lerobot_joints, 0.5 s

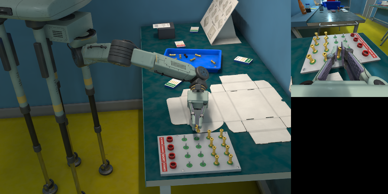R joints 34 111 -121 90 -124 103 128, 841 -194 71, 25 -91 -34, -96 -26 0, 9. Torso joints 535. Base. Camera 1121 -1182 839, -38 76 -53, 91 41 -7
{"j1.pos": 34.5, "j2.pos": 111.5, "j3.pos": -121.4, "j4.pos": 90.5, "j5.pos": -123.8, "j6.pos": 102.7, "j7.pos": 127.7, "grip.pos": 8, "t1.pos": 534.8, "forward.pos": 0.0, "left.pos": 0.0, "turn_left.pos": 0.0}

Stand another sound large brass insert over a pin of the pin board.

{"j1.pos": 30.6, "j2.pos": 111.0, "j3.pos": -126.5, "j4.pos": 88.9, "j5.pos": -126.4, "j6.pos": 105.9, "j7.pos": 123.5, "grip.pos": 7, "t1.pos": 534.8, "forward.pos": 0.0, "left.pos": 0.0, "turn_left.pos": 0.0}
